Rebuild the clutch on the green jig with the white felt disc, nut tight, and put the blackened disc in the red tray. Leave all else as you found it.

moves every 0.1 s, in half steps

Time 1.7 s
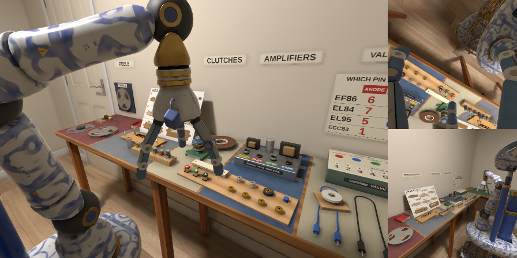C521 R491547334500600500412500547142t500418647i571541647m429541647e415512324

hold
R500496500
R500488500e500488500
R500476500e500474500
R500464500e500462500
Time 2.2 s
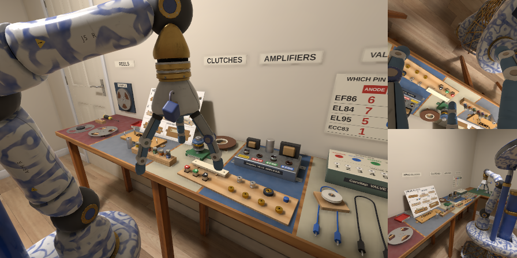C521 R491543334500600500412500547142t500418647i571541647m429541647e415509324

R500454500e501458502
R501448502e504456502
R501448502e504456502
R500454500e501456502
R499458498e500458500
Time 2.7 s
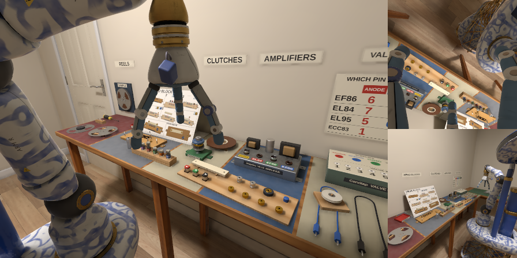C521 R491530334500600500412500547142t500418647i571541647m429541647e416498324

R500458500e500458500
R500462500e500458500
R500460500e500458500
R500458500e500458500
R500458500e500458500
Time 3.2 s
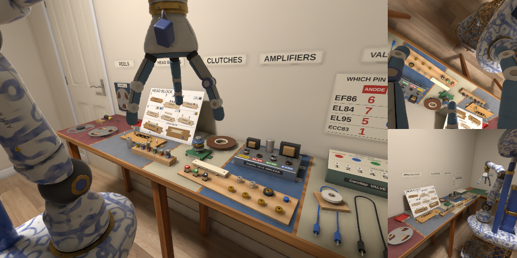C521 R491519334500600500412500547142t500418647i571541647m429541647e416486324

R500458500e500458500
R500456500e500458500
R501460502e500458500
R501460502e500458500
R500460500e499458498
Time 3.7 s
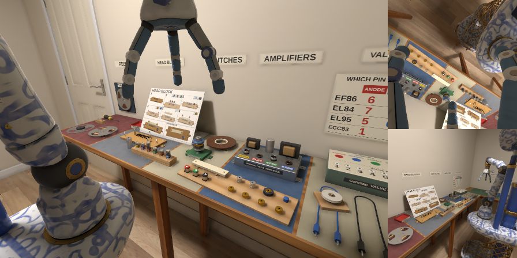C521 R492508335500600500412500547142t500418647i571541647m429541647e416475324

R500468500e497460495
R500480500e497470495
hold
hold
hold
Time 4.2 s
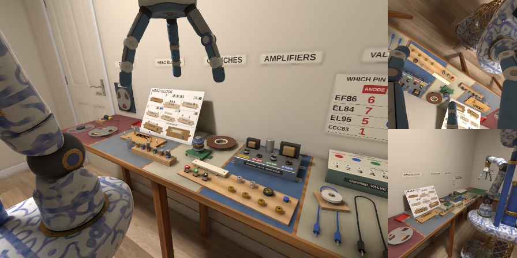C521 R492505334500600500412500547142t500418647i571541647m429541647e415469323

hold
hold
B503496497
B511486491
B520474483
B528464477
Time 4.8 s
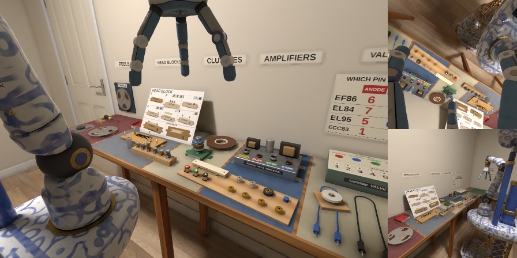C521 R498505334500600500413500549142t500418647i571541647m429541647e422469325

B532458474
B531459474
B527465478
B519475484
B509488492
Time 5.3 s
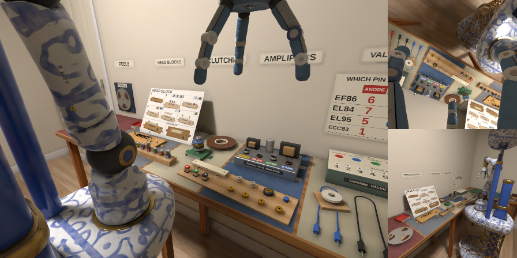C521 R522505330500600500417500556142t500418647i571541647m429541647e445469327

hold
hold
hold
hold
hold
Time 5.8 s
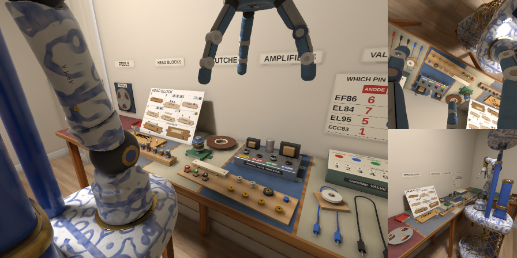C521 R523505329500600500417500556142t500418647i571541647m429541647e446469327

hold
hold
R498506513500510500500t500505500i496498500m504498500
R494514529500524500500t500510500i491495500m509495500
R489526553500544500500t500512500i490494500m510494500
R486536571500560500500t500510500i491495500m509495500
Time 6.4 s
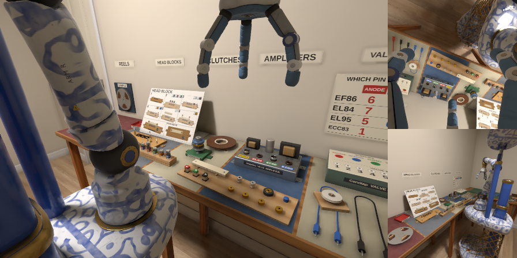C521 R522508335500600500428500570129t500427647i563536647m437536647e444469328

R484544586500572500500t500507500i491495500m509495500
R481548595502580499500t500505500i491495500m509495500
R481548597502582499500t500505500i491495500m509495500
R481550597503584501500t500506500i491495500m509495500
R482550599503584501500t500507500i491494500m509494500
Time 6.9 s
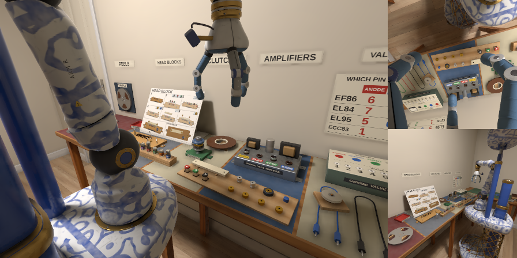C521 R517521360500600499492501600103t500437647i550529647m450529647e440468334

R482550599503584501500t500508500i491494500m509494500
R482550599502582499500t500508500i490494500m510494500
R483550598502582499500t500508500i490494500m510494500
R483548598503582501500t500508500i490494500m510494500
R483548598503582501500t500508500i489494500m511494500
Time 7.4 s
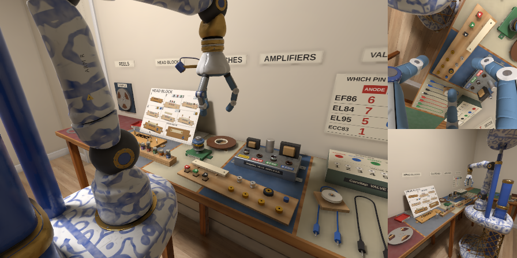C521 R513534386500600499563501577073t500450647i536520647m464520647e444466343

R483550598502582499500t500510500i489494500m511494500
R482550599502584499500t500512499i495497499m505497499
R482550599503582498500t500512499i495497499m506497499
R482550599503582498500t500513500i496498500
R483548598503582498500t500504499i493496498m507496498
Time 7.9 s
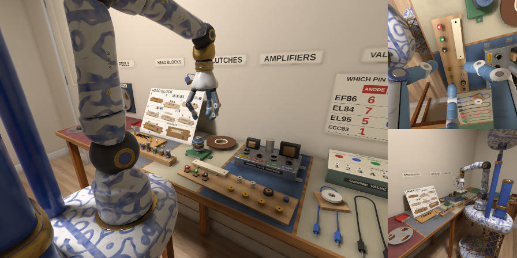C521 R508548412500600499599500512046t500466646i526515646m475515646e454466355

R483548598504582500500t500518493i474485487m526485487
R484550600503584501500t500503500i499500500m500500501
R483550601502584499500t500512497i488493495m511494495
R483550598503582498500t500495504i513508506m487508506
R482552596503580498500
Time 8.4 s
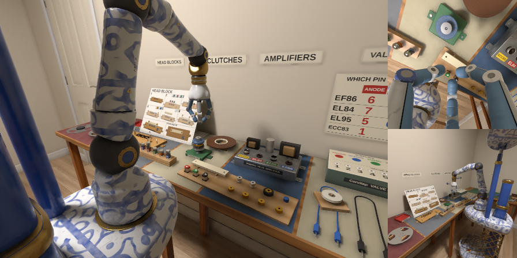C521 R503562438500600499580500440019t500479644i513507642m487508642e465470373

R485556585502576499500
R489558572502570499500
R492548546503552498500
R498536524503534498500
R501518509502516499500
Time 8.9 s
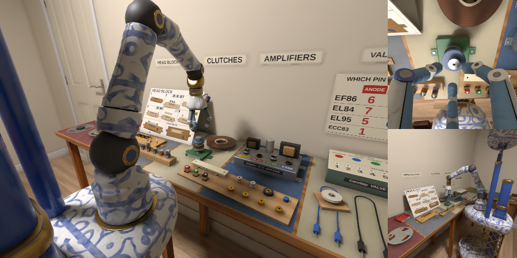C521 R500575454500600499537499407039t500473647i523514646m477514646e469476388

hold
hold
hold
hold
R501510497
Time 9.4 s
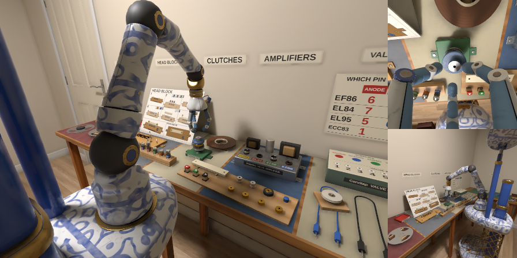C521 R501576454500600500535500406039t500473647i523514646m477514647e470477388

R500522493
R499536491
R499544491t500503500i498499500m502498500
R500538496t500506500i493496500m504497500
R501526497i494496500
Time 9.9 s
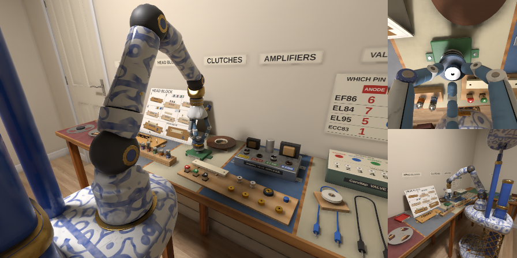C521 R501585452500600500535500406032t500476647i520512647m479512647e471478390

R499510498t500506500m504498500
Rt500505500i496497500m504498500
R500500500i500500499m504498500
Rt500504498i494497498m504497498
Rt500511494i485492492m513493493
Rt500514493i482489490m516491491
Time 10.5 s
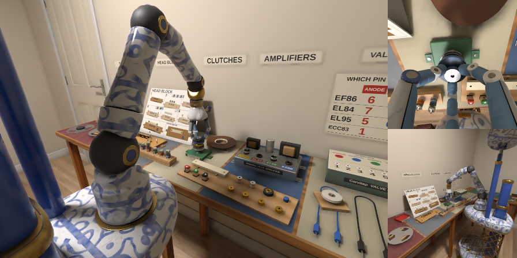C521 R501586452500600500535500406023t500481646i517510646m483509646e471478391

R499500498500498500500
R499498498500490500500
R500498500500480500500
R500498500500474500500t500515492i481489489m517491490
R499498498500472500500t500517492i480487488m520491489
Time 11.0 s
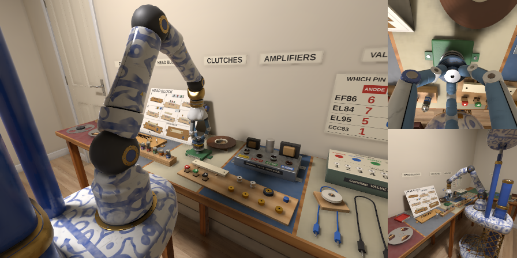C521 R501586452500600500549500413022t500481646i515511646m482507646e472478391

R499498498500472500500t500518491i479485486m523491487
R499498498500474500500i480484486
R499498498500476500500i481483486m524493486
R500498500500478500500i481481486m524494487
R500498500500478500500
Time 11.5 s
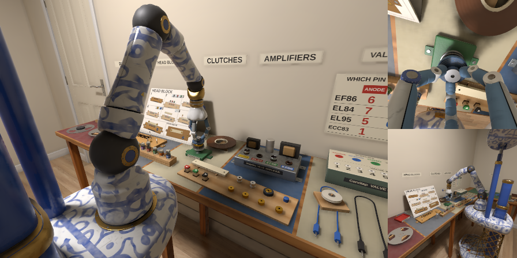C521 R501586452500600500566500425022t500482646i514513646m482506645e473478390

R500498500500480500500
R500498500500480500500i483479486m525496487
R500498500500480500500
R500498500500480500500t500518491i484476486m526498487
R500498500500480500500
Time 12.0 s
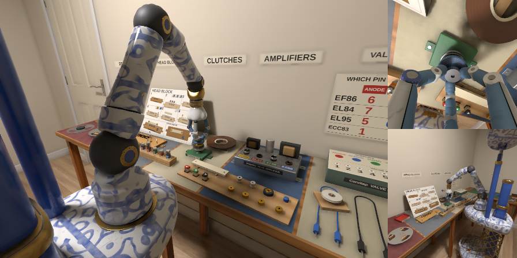C521 R501586452500600500578500438021t500482646i513514646m483506645e473478389

R500498500500480500500i485474485m526499487
R500498500500480500500
R500498500500478500500i486473485m526500487
R500498500500476500500
R500498500500474500500
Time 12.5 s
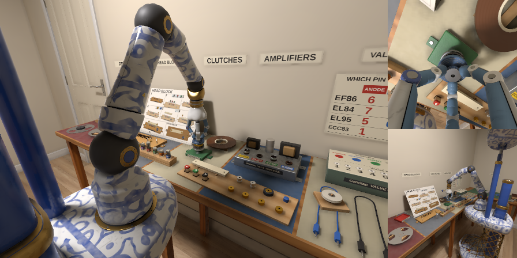C521 R501586452500600500589500454021t500482646i517511646m486510645e474478389

R499498503500472500500
R500498504500468500500i480478485m519493490
R500498504500466500500i476482484m515489491
R502498503500478500500i475492487m512483491
Rt500516491i479506494m513479489
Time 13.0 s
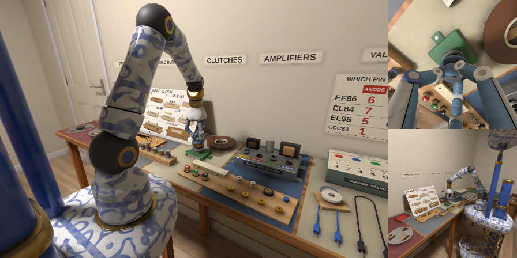C521 R500586452500600500597500476019t500484645i510488637m491518645e475479388

Rt500517490i492517503m514477487
R504500502t500515492i492519504m511476489
R500500500500500500500i492522504m510475489
Rt500515491i490523503m510473488
R502502499i488523502m511472486
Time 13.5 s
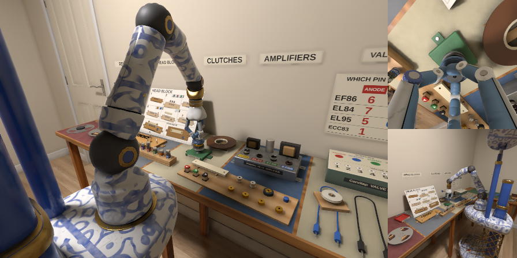C521 R500586453500600501597500477018t500486645i511492639m484514646e475478388

hold
Rt500513493i486519500
Rt500507497i483502493m523495489
Rm514506497
Ri483499492
Rt500503499i485498493m511504497
R511508491t500496502i492502497m504507501
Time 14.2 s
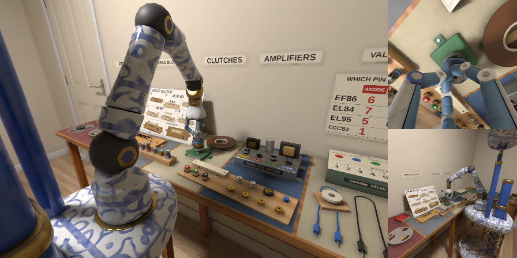C521 R499585453500600501597501477005t500493640i512498642m489493639e475478388

Rt500486504i503509502m493514505
R511508491t500480506i510513505m486518508
Ri512515505m485520508
R510508494i511516505m483523510
Rt500497501i506512502m482522510
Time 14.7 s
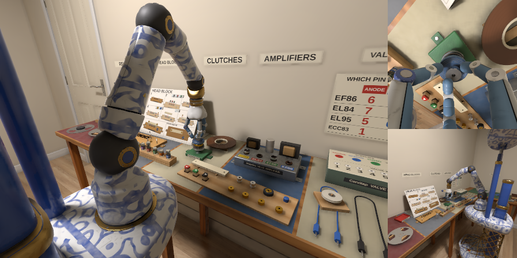C521 R500585453500600500597500477029t500474646i524512647m486500639e476478388

Ri500504500m481523510
Ri498500499m480525510
R505510497500502500500t500501500i497497499m479527510
R505510497500516500500i498498500m477526511
R507512496500552500500m477527510
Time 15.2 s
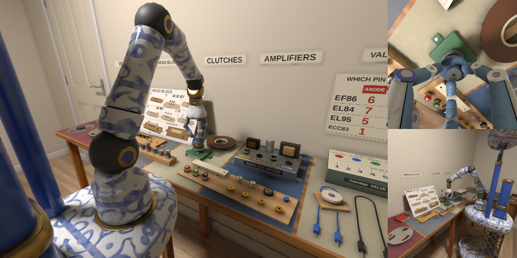C521 R500584453500600500595500468031t500474647i522513646m484508642e475478388

R505514497500584500500m476527509
R504516495500598500500m474526508
R502508499500600500500m495503501
R499498498500600500500m511485497
R500500500500600500500m515482496
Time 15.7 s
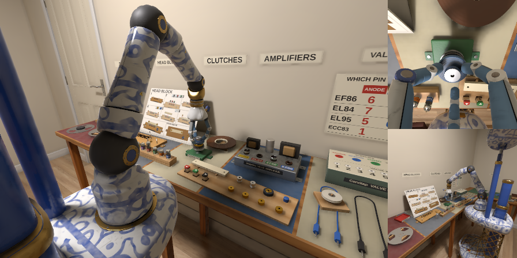C521 R501586452500600500534500406043t500474647i522513647m470521649e471479391

R500500500502600499500m511488497
R500500500502594499500t500504500i497498500m506494498
R500500500500580500500t500505500i496497500m506496499
R500500500498566501500t500505500i496497500m506496499
R499500498500558500500t500505500i496497500e461504521
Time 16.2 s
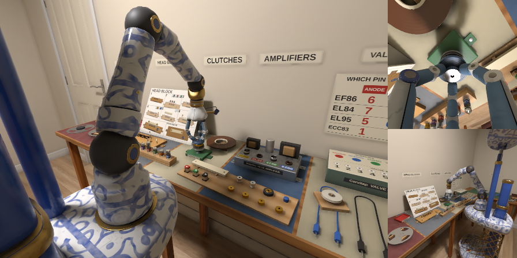C521 R501586452499600500461500408027t500479647i519511647m481511647e466479393

R499500498500538500500t500504500i496498500m504497500e455506522
Rt500503499i497498499m503498499
R502500499t500508496i489494495m509495496
Rt500513493i483491490m514492492
Ri484492491
Rt500509496i488493494m510494495
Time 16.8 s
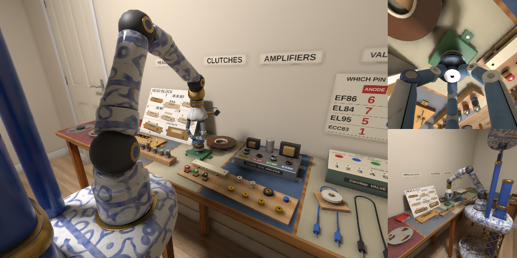C521 R501587452500600500451500413023t500480646i517510646m484509646e461480396

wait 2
Rm510495495
R500496500
hold
Rt500510496i487493493m510494495
Rt500512495i486491492m512493494
Rt500513494i484490490m514492492
R499498498500478500500i483490490m515492492
R499498498500436500500t500513494
R500496500500402500500
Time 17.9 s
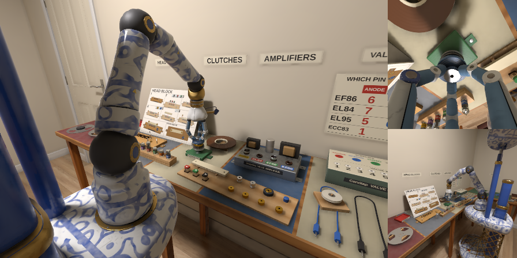C521 R501586452500600500480500402022t500480646i516510646m483508646e462479396

R500496500500388500500
R500496500500386500500
R499496498500386500500i485488491
R499496498500386500500
R497496499500386500500
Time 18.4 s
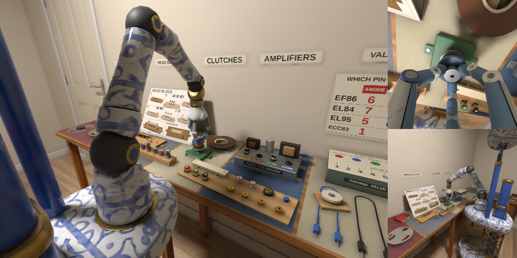C521 R501586452500600500575500434022t500480646i516510646m484509646e467479393

R498496501500388500500
R500496500500388500500
R499496498500386500500
R497496499498386501500
R497496499498388501500
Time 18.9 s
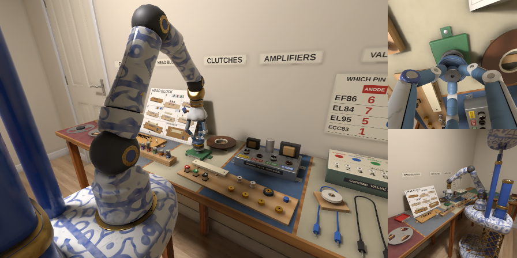C521 R501586452501600500595500531022t500481646i516510646m484509646e472478390

R497496499498386501500
R497496499500386500500
R497498499500386500500i484487490
R497496499498386501500
R499496498498386501500
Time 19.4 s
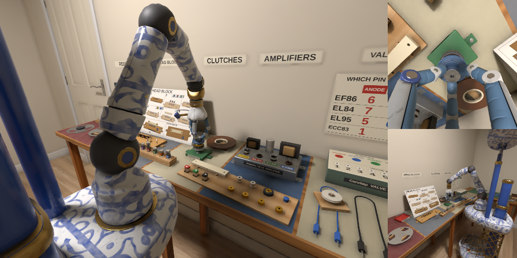C521 R501586452501600500520500598022t500481646i516510646m483509646e477479388

R499498498498388501500
R499496498498388501500
R497496499498386501500i485487490m516493491
R497498499500386500500e530506487
R499498498500388500500
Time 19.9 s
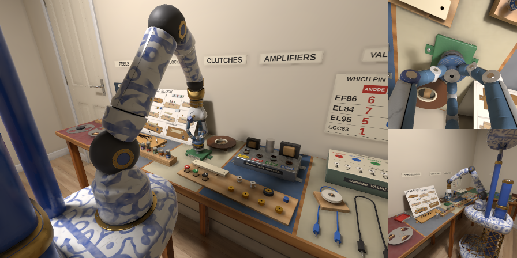C521 R501586452500600500425500566022t500480646i516509646m484509646e484480385

R499496498498386501500
R499496498498386501500
R499496498500386500500
R499496498500388500500
R499498498500388500500
